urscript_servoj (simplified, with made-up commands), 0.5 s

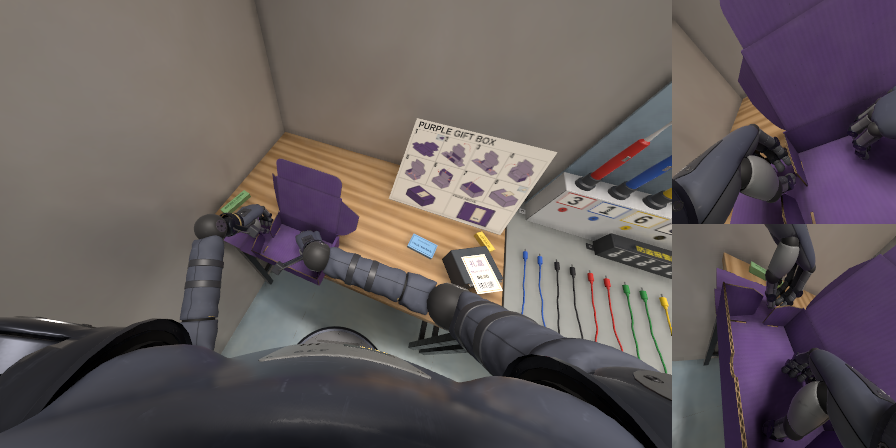R joints 28 3 -76 83 -1 -63 53, 416 132 17, 1 0 -100, 88 47 1, 73, tips 15 3 125, 21 90 125, 4 91 126, -13 91 121, -28 91 109. L joints -4 10 12 103 34 -62 -19, 483 272 63, 8 -19 -98, -98 15 -11, 10, tips 15 -34 124, 21 -59 125, 4 -57 125, -13 -58 122, -28 -61 109. Torso joints 827. Base. Head 5 59. Camera 115 5 723, 52 5 -85, 9 -100 0
right: servoj([0.4958, 0.0538, -1.3271, 1.4547, -0.0160, -1.1012, 0.9204])
right: rq_move(62)
right: set_thumb([0.015, 0.003, 0.125])
right: set_index([0.021, 0.090, 0.125])
right: set_middle([0.004, 0.091, 0.126])
right: set_ring([-0.013, 0.091, 0.121])
right: set_little([-0.028, 0.091, 0.109])
left: servoj([-0.0745, 0.1777, 0.2058, 1.7928, 0.5948, -1.0841, -0.3240])
left: rq_move(230)
left: set_thumb([0.015, -0.034, 0.124])
left: set_index([0.021, -0.059, 0.125])
left: set_middle([0.004, -0.057, 0.125])
left: set_ring([-0.013, -0.058, 0.122])
left: set_little([-0.028, -0.061, 0.109])
set_torso([0.827])
set_base([0.000, 0.000, 0.0000])
set_head([0.0868, 1.0268])

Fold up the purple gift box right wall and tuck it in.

right: servoj([0.4937, 0.0505, -1.3305, 1.4253, 0.0013, -1.0866, 0.9127])
right: rq_move(134)
right: set_thumb([0.016, 0.024, 0.124])
right: set_index([0.021, 0.079, 0.126])
right: set_middle([0.004, 0.085, 0.125])
right: set_ring([-0.012, 0.090, 0.121])
right: set_little([-0.028, 0.092, 0.109])
left: servoj([-0.2802, 0.0555, 0.0006, 1.8048, 0.1578, -0.3385, -0.0715])
left: rq_move(255)
left: set_thumb([0.017, -0.059, 0.114])
left: set_index([0.020, -0.045, 0.120])
left: set_middle([0.005, -0.051, 0.122])
left: set_ring([-0.013, -0.057, 0.122])
left: set_little([-0.028, -0.059, 0.109])
set_torso([0.826])
set_base([0.000, 0.000, 0.0001])
